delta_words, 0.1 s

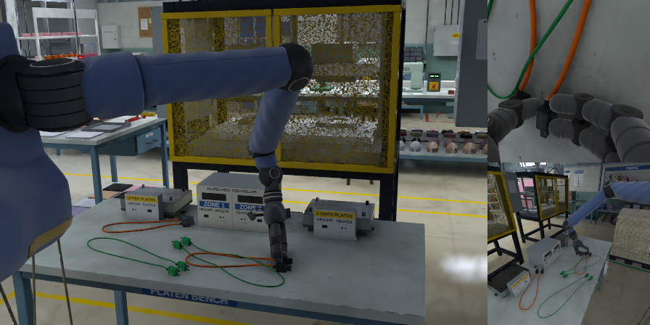R 92 695 1525, 7 90 -44, 11 43 90, 12, tips 0 -46 174, 15 -12 157, -15 -12 158. Base. Camera 700, -1 24 97, 100 3 0

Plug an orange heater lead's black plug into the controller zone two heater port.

R down 1 tipaway 0 close 3t500503498i500500499m500500500 B500500500
